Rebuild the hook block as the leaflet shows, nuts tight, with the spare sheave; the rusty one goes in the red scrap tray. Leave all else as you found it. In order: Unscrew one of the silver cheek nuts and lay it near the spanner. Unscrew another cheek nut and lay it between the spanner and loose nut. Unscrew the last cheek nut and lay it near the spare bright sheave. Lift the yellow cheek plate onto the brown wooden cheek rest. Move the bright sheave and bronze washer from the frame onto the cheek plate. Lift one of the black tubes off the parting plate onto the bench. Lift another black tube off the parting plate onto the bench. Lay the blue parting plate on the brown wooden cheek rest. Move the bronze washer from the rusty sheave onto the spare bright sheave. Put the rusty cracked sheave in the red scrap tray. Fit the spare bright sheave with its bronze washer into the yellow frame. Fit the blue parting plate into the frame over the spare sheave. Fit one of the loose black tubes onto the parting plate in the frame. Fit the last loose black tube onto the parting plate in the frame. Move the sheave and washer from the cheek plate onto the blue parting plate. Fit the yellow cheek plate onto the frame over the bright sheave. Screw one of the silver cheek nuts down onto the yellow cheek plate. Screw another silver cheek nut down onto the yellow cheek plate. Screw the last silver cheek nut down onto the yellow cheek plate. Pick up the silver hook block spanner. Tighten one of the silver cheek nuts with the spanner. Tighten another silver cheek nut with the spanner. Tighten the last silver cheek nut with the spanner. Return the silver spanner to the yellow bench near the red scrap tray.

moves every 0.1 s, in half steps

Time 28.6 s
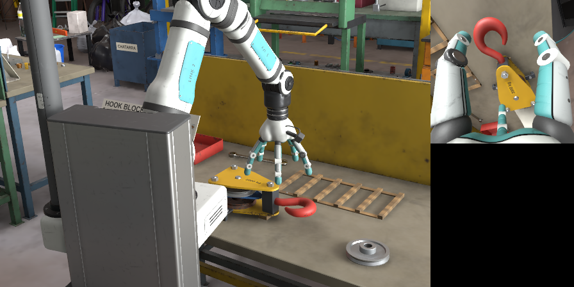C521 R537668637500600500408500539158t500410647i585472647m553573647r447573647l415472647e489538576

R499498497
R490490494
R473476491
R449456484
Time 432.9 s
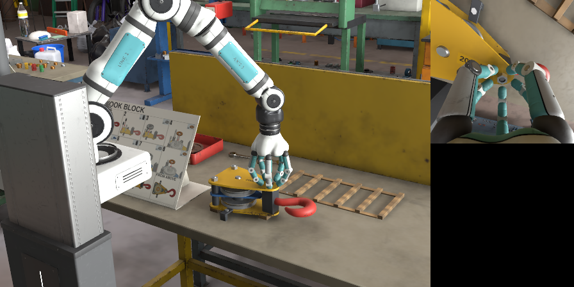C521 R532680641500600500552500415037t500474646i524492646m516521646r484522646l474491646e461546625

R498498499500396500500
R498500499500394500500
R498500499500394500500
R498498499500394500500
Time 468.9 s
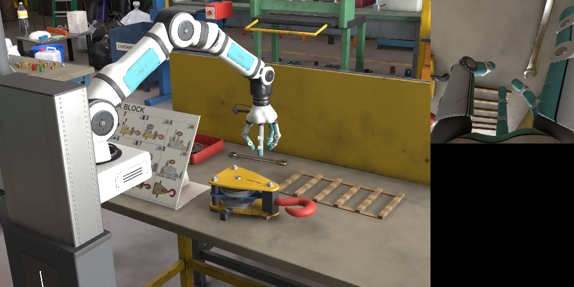C521 R532685725500600499598500519043t500466646i613463629m516522647r484522647l387463629e467571665

R500522582502416501500t500501500m499498499r501498499
R498526581501416498500t500504498i498501502m496495498r503495498l502501502
R497528575501422498500t500503500i500499500m499500500r500500499l500501500
R500530566500432500500t500503499i500500501m499499499r501499499
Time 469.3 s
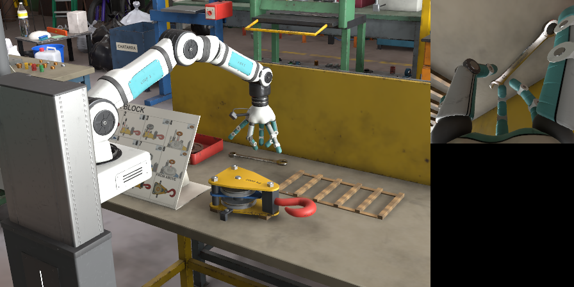C521 R532690743500600499569500572033t500472646i612464630m513518646r487518646l388464630e468586674

R501530549502448501500t500507498i496501503m498496498r503496498l503501503
R500530531503466499500t500501500i500501500m501501500r499502501l499499499
R500520516503482499500i501500499m500500501r499501501
Rt500503499i502499498m498498499r501498499l502500502
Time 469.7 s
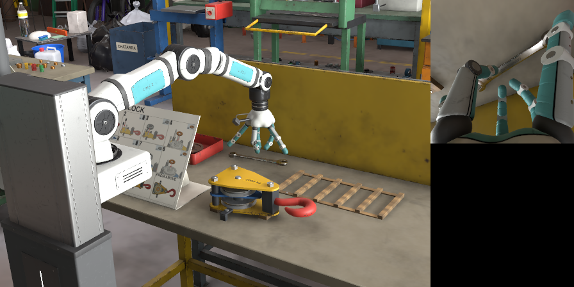C521 R532697751500600500546500589031t500475646i609465633m513518646r486519646l388463630e469598679

Rt500509496i498500501m495494497r505493497l506502505
Rt500500501i504499496m502502501r499502501l499500499
Ri504499496
R499500497i504499496
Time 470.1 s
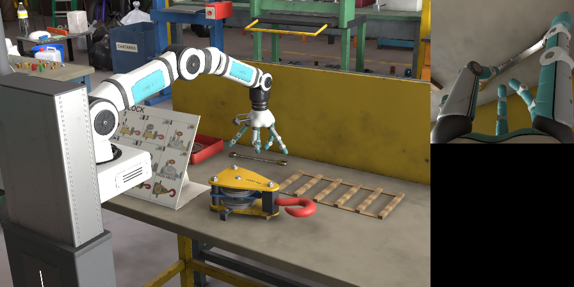C521 R532697751500600500546500589028t500477646i607465634m513517646r487518646l389464631e469598679

Ri502499498
R499498497
Ri503499497m500501500
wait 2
Ri504499496
R500498496
hold
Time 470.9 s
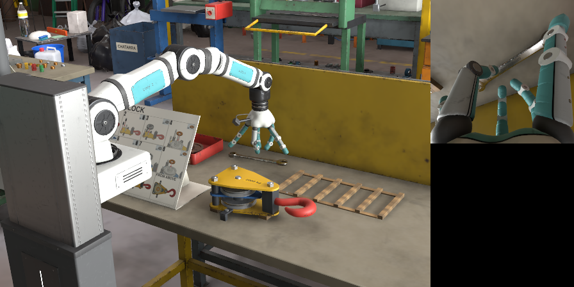C521 R532697751500600500546500589034t500475647i605466636m515520646r486520647l387463629e469598679

Ri505498496
hold
hold
R499510497i504499497
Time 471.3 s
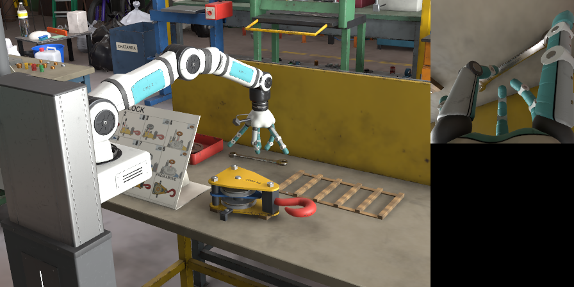C521 R532697751500600500546500589034t500475647i609465633m515520646r486520647l387463629e469598678

R499524497498498499500i504499496
R499530497
R499526497
R501518498
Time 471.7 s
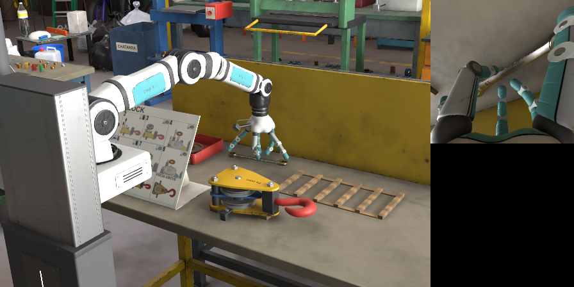C521 R532703751500600499546500589034t500475647i612464630m515520646r486520647l387463629e469602679

R499514497
R499508497
hold
hold
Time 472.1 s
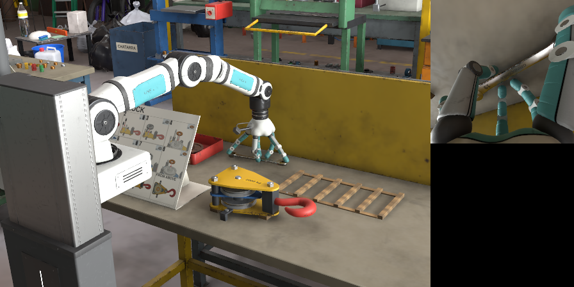C521 R532705751500600499546500589034t500475647i612464629m515520646r486520647l387463629e470604680

hold
Rt500504500m498497500r502497500
Rt500505500m497496500r503496500
Rt500505500r503496500
Rt500505500m497496500r503496500
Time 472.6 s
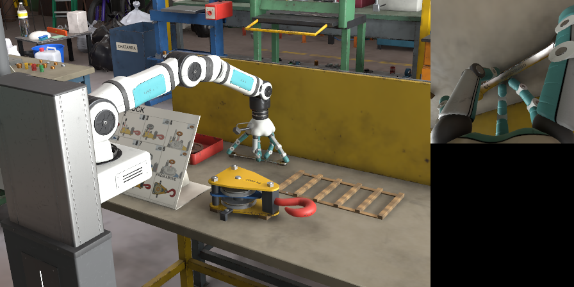C521 R532705751500600499546500589025t500480647i612464629m512517647r488516647l387463629e470604679

Rt500505500m497496500r503496500
Rt500505500m497496500r503496500
Rt500505500m497496500r503495500
Rm497495500r503495500
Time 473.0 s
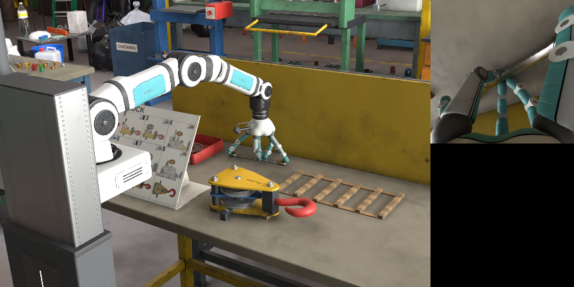C521 R532705751500600500546500589015t500485647i612464629m509513647r491513648l387463629e470604679

Rt500504498m498497498r502497498l500500501
Rt500508496i497501503m496494496r505494496l504501503
Rt500509496i495501504m496494496r505493496l506502505
Rt500508496i494502505m496493496r505493496
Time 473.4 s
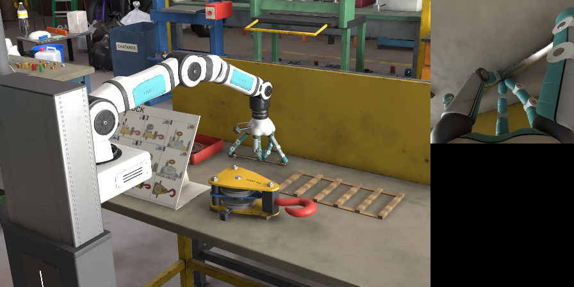C521 R532705751500600499546500589010t500489646i609464632m508512646r493512647l394466635e470604679

Rt500508496i494502505m495493496r504492496l501500501
Rt500509495i495502504m495492496r505491495l499500499
Rt500510494i494502504m495491495r505491494l499500499
Rt500511494i494502504r506490494
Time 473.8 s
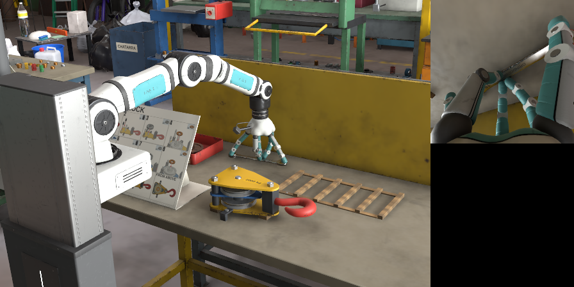C521 R532705751500600499546500589010t500489646i602467637m507512647r493511647l395466636e470604679

Rt500512493i494502504m494490494r506490493l504501502
Rm494489493r507489493l505501504
Rt500513492i495502503m493489493r507488492l506502504
Rt500514491i495501503m493488492l506502504
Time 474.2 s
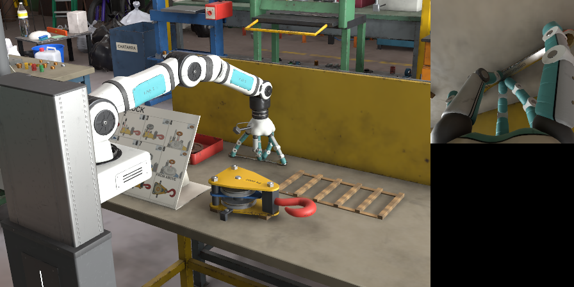C521 R532705751500600499546500589009t500489646i597469641m507511647r493511647l400468640e470604679

Rt500515491i495501503m492488492r508487491l502501501
Rt500516490i496501502m492487491l503501502
Ri496501502r509486490l504501502
Rt500514491i500501500m493488492r507488491l502501501
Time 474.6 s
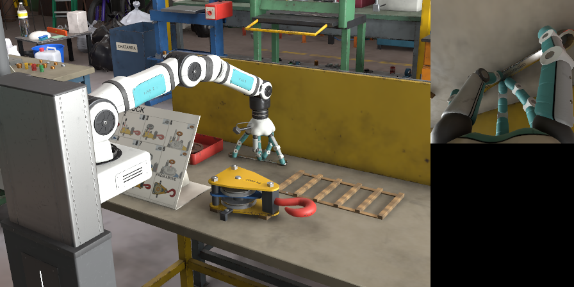C521 R532705751500600499546500589009t500489646i592470644m507512647r494512647l405469642e470604679

Rt500503496i509497495m499496496r501496496l494498496
Rt500491500i516495490m505505499r494505499l487496491
Rt500487501i513496491m508509500r492509500l487496491
Rt500485502i512496490m509510501r491510501l488496491
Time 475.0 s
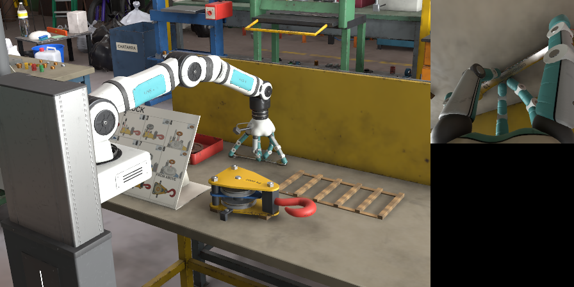C521 R532705750500600499546500589025t500479646i606466635m512516646r488516646l393465634e470604680

Rt500492501i508497493m505506501r495506501
Rt500498500i506498495
Rl498499498
hold
hold
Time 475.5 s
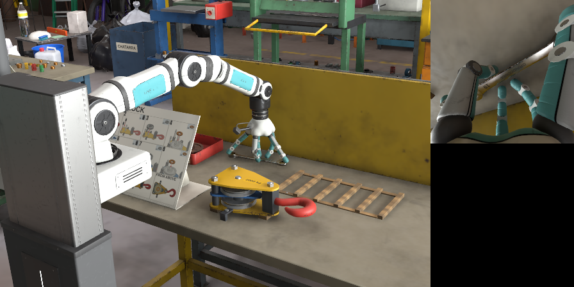C521 R532705751500600499546500589035t500475647i613463629m515520646r485520646l388464630e470604679

R499486497
R499476497
R499480497
hold
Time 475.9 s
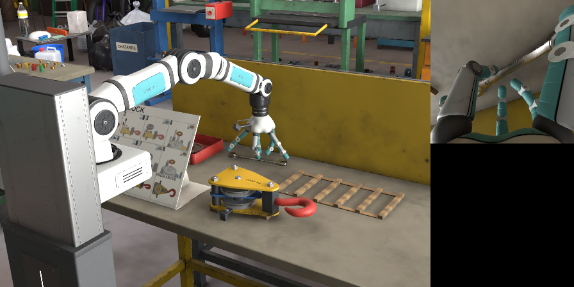C521 R532702750500600500546500589034t500475647i613463629m515520646r485520646l387463629e469602679

hold
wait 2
R497504498
R497510498
R497514498
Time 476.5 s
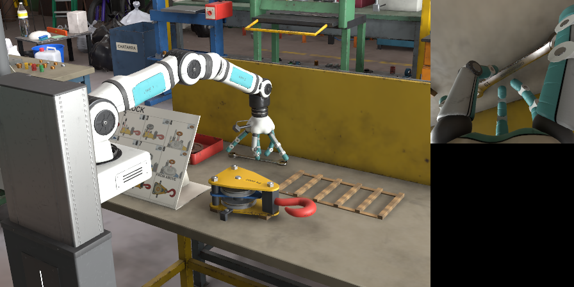C521 R532703751500600499546500589034t500475647i613463629m515520646r485520646l387463629e469602679

R499512497
R499506497
hold
hold
Rt500504500m498498500r502498500
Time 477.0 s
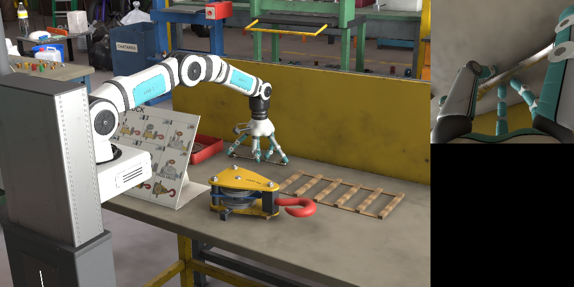C521 R532705750500600499546500589034t500475647i613463629m515520646r485520646l387463629e469604680

Rt500505500m498497500r503497500
Rt500505500m498497500r503496500
Rt500505500m497497500r503496500
Rt500505500m497497500r503496500
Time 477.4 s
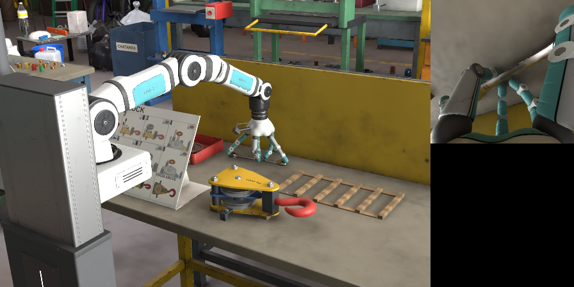C521 R532705751500600499546500589025t500481647i613463629m513517646r488517647l387463629e469604680

Rt500505500m497497500r503496500
Rt500505500m498496500r503496500
Rt500500499m498496500r503496500
Rt500499499m498496500r500500499
